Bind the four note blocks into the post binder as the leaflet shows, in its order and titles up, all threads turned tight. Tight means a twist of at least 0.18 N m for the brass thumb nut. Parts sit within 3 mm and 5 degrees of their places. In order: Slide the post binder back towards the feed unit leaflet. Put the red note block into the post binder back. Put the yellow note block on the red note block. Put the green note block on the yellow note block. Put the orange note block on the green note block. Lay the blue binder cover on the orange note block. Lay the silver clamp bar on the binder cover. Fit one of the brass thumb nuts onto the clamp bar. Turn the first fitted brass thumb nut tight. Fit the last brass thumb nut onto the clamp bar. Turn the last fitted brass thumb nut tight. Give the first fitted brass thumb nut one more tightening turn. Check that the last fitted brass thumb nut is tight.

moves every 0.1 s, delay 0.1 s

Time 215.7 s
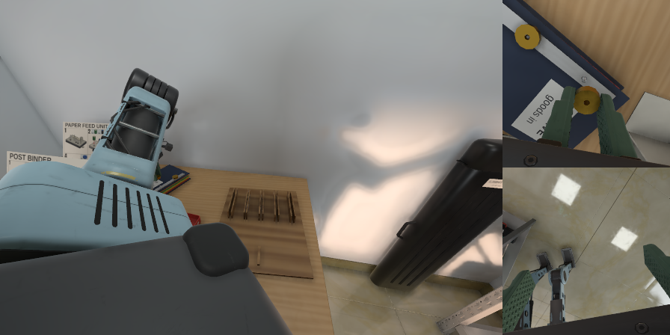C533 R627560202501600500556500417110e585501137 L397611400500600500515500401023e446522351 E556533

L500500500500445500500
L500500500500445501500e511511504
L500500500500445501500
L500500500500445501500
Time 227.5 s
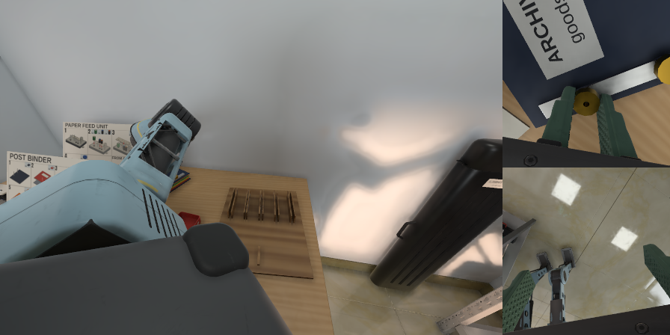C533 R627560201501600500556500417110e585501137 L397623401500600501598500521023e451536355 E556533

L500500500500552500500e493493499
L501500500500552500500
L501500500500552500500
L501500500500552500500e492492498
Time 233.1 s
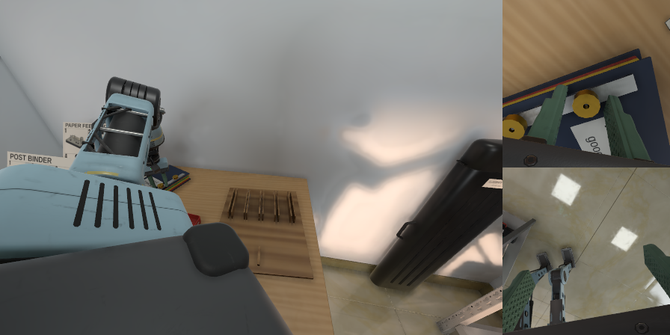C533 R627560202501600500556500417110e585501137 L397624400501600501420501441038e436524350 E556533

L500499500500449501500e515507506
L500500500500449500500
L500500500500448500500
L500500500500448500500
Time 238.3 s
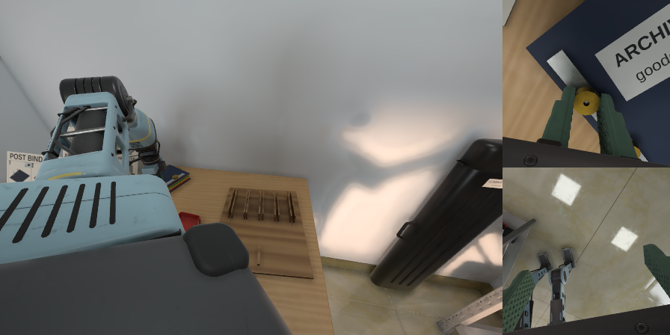C533 R627560202501600500556500417110e585501137 L397623401500600502491498600023e421521344 E556533

L500501499499552500500e489502495
L500501499499552500500
L500501499499551500500
L500501500499548500500
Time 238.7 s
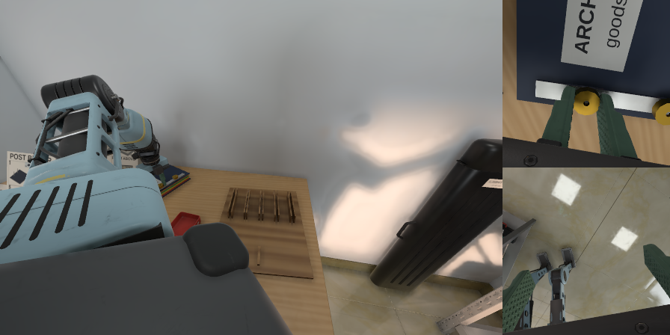C533 R627560202501600500556500417110e585501137 L397623401500600502565498576023e415521341 E556533

L500501500499530500500
hold
hold
hold
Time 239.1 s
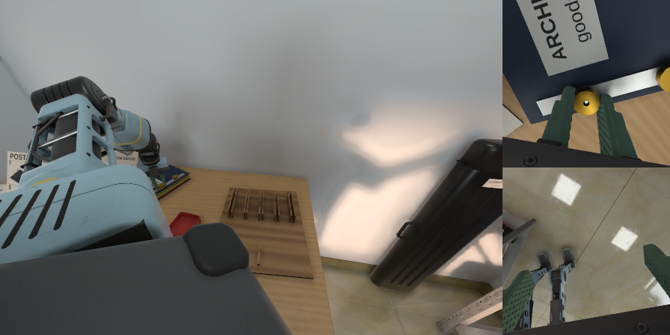C533 R627560202501600500556500417110e585501137 L397623401500600502588499548023e412522339 E556533

L500501500500500500515
hold
hold
hold
L500499500500487500500
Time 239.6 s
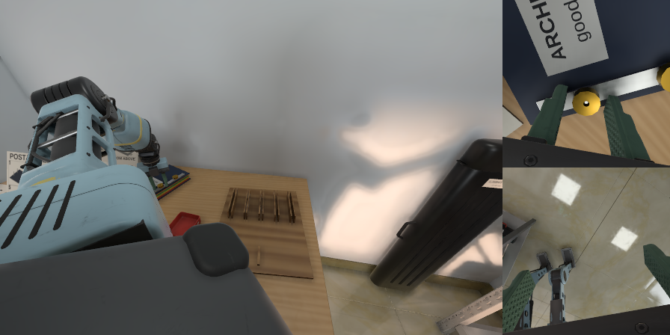C533 R627560201501600500556500417110e585501137 L397624400500600502588499548038e412522339 E556533

L500499500500467500500
L500499500500453500500e513497507
L500500500500449500500
L500500500500448500500
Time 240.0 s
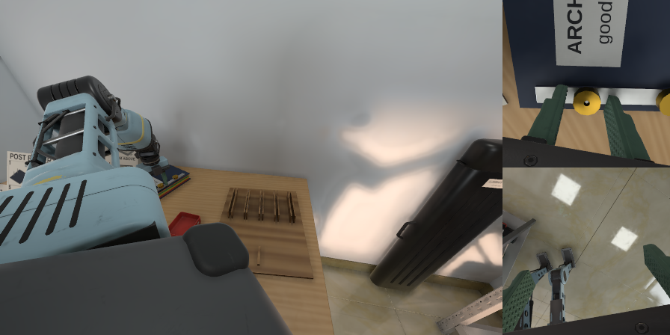C533 R627560202501600500556500417110e585501137 L397623400500600501560499580038e415521341 E556533

L500500500500448500500
L500500501501448500500
L500500501501449500500e515499507
L500500500500449500500
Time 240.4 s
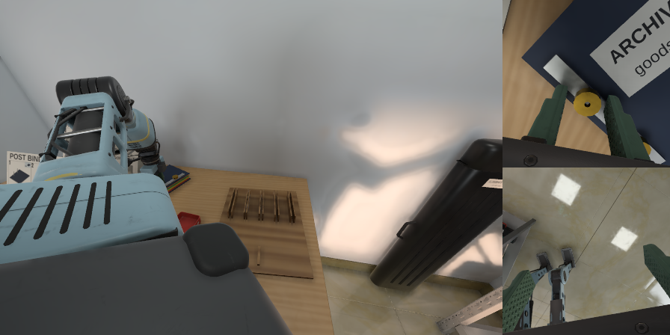C533 R627560202501600500556500417110e585501137 L397624401500600502476498597038e422521344 E556533

L500500500500448500500
L500500500500448500500
L500500500500449500500
L500500500501449500500
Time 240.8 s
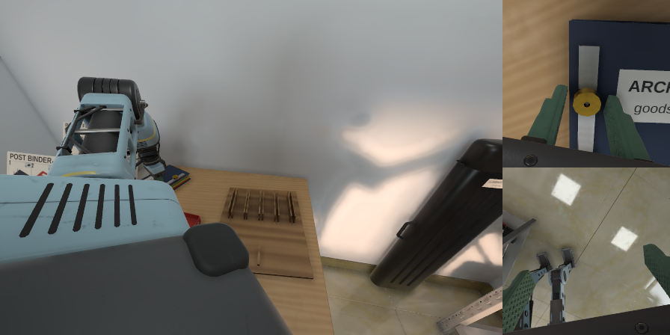C533 R627560202501600500556500417110e585501137 L397624401500600501420499560038e427521346 E556533

L500500499501449500500e516503507
L500500499500448500500
L500500500500448500500
L500500501500449500500
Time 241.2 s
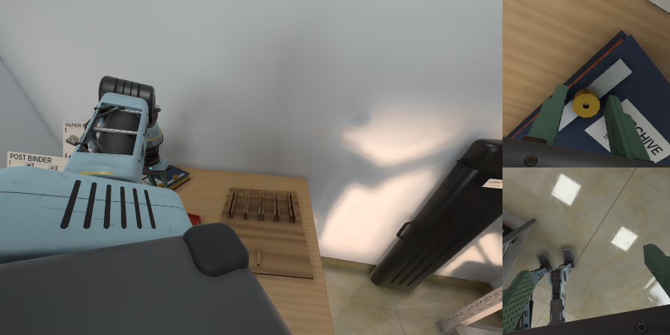C533 R627560202501600500556500417110e585501137 L397624400500600501403501476038e434523350 E556533

L500500500500449500500
L500500500500449500500
L500500499500448500500e514507505
L500500500500448500500
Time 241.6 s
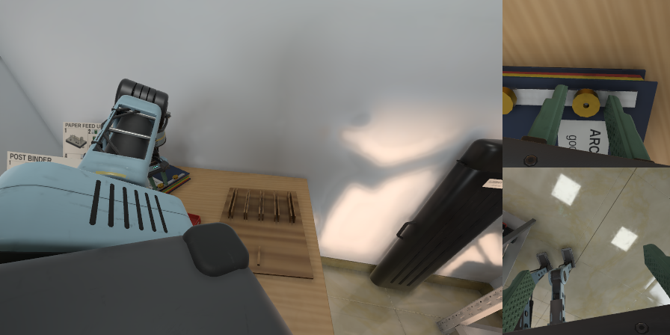C533 R627560202501600500556500417110e585501137 L397624400500600501440501420038e438525351 E556533

L500500500500449500500
L500500500500449500500e513509504
L500500500500448500500
L500500500500448500500
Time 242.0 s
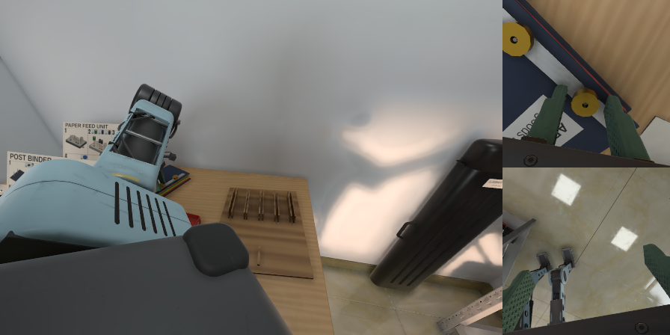C533 R627560202501600500556500417110e585501137 L397623400501600501514501401038e444529353 E556533

L500500500500449500500
L500500500500449500500
L500500500500448500500e510510503
L500500500500448500500
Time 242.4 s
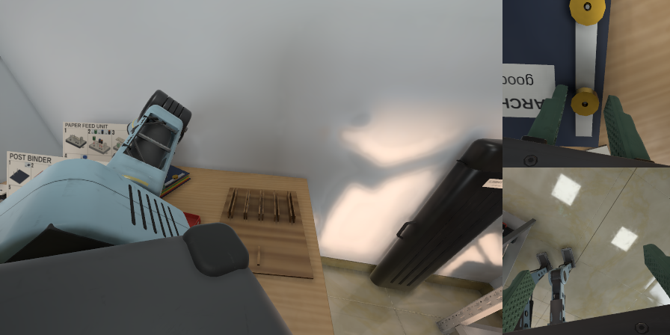C533 R627560202501600500556500417110e585501137 L397623400501600501585500448038e449533355 E556533

L500500500500449500500
L500500500500448500500e508510502
L500500500500448500500
L500500500500460500500
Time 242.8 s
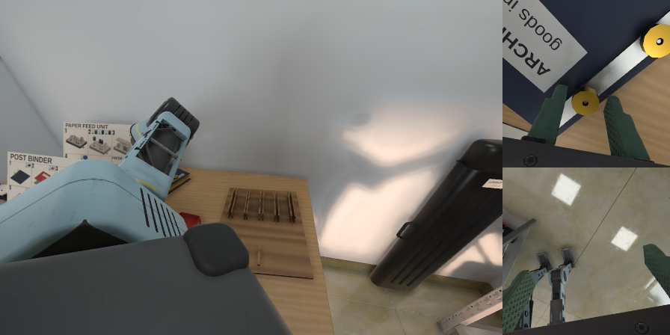C533 R627561202501600500556500417110e585502137 L397624400500600501597499524038e452537356 E556533

L500500500500481500500
hold
hold
L500500500500500500462
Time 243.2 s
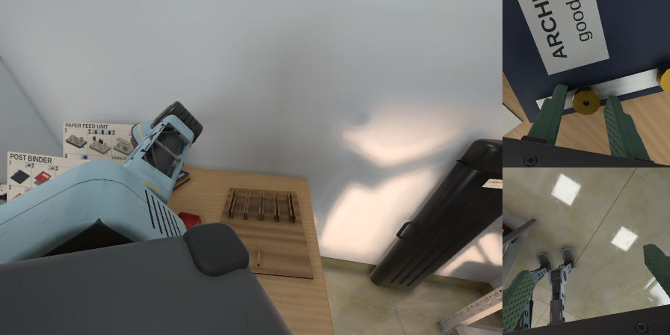C533 R627561202501600500556500417110e585502137 L397624400500600501587499549038e453538356 E556533

hold
hold
hold
L500500500500504500500
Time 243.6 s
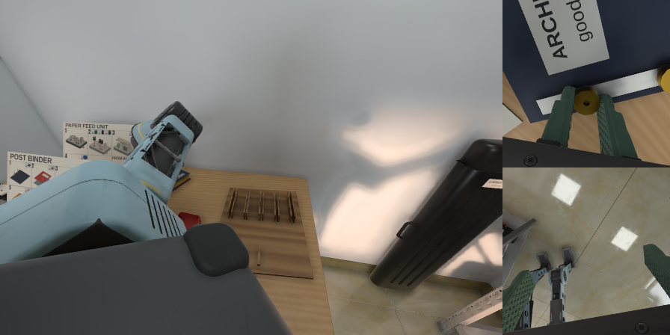C533 R627561202501600500556500417110e585502137 L397624400500600501587499549024e453538356 E556533

L500500500500522500500
L500500500500542500500e497495499
L500500500500550500500
L500500500500551500500
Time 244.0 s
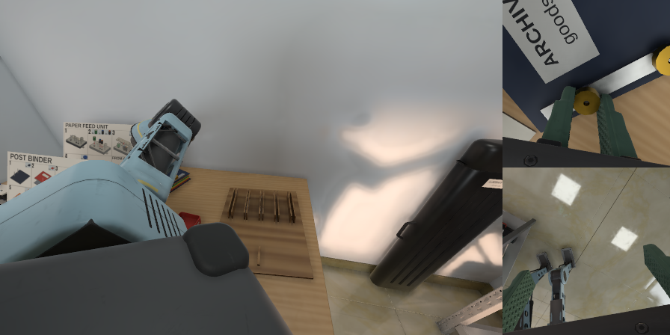C533 R627560201501600500556500417110e585502137 L397623400500600501600500508023e451535355 E556533

L500500500500552500500e494492498
L500500500500552500500
L501500500500552500500
L501501500500552500500
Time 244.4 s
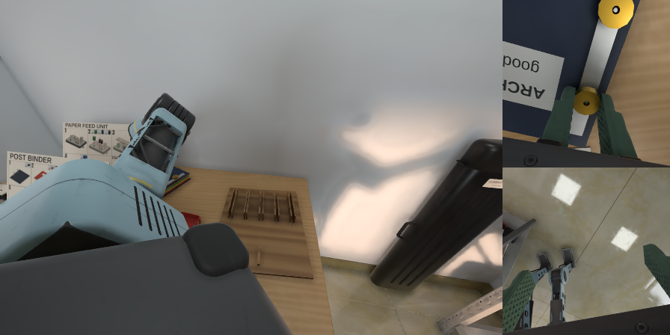C533 R627560202501600500556500417110e585501137 L397623400500600502577501436023e447531354 E556533

L501501500500551500500e492492497
L501501500499551500500
L501501499499552500500
L501501499500552500500e491493497
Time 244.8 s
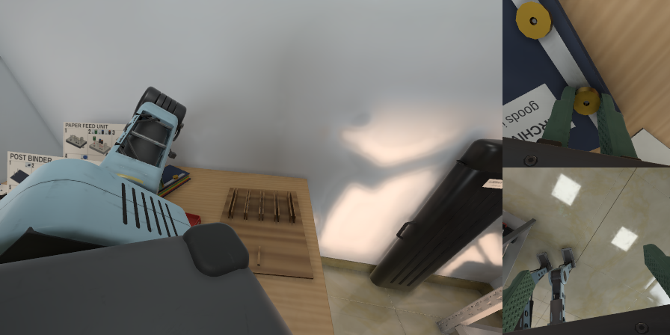C533 R627560202501600500556500417110e585502137 L397624401500600502519502402023e444529353 E556533

L501501499500552499500
L501501499499552499500
L501501499499551500500
L501501499499551500500
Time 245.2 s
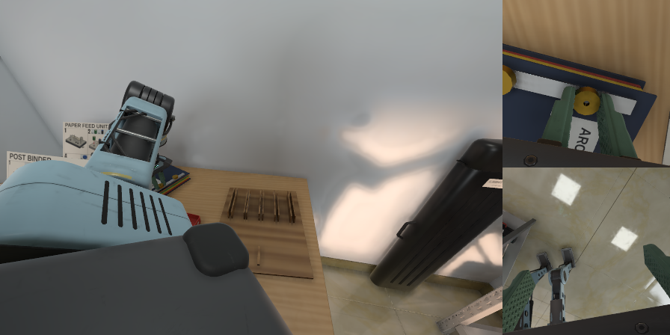C533 R627560202501600500556500417110e585501137 L397623401500600502436501423023e438525351 E556533

L501501499499552500500
L501501499499552500500e488496496
L501501499499551500500
L501501498499551500500
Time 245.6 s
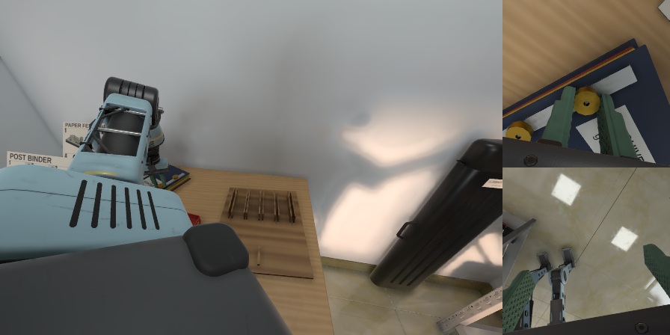C533 R627560202501600500556500417110e585501137 L397624401500600502400500491023e432523349 E556533

L501501498499552500500
L500501498499552500500e488498495
L500501499499551500500
L500501499499552500500
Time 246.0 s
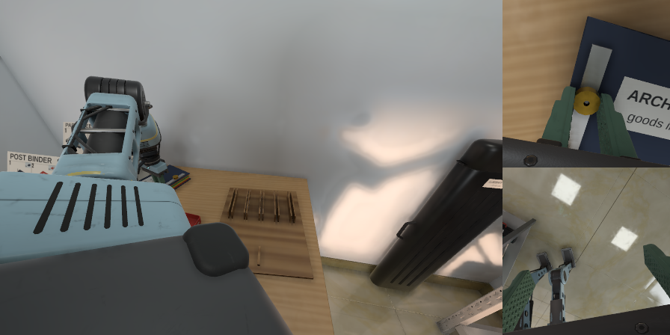C533 R627560202501600500556500417110e585502137 L397624401500600502423499564023e426521346 E556533

L500501499499552500500
L500501499499551500500
L500501499499551500500e488501495
L500501499499552500500
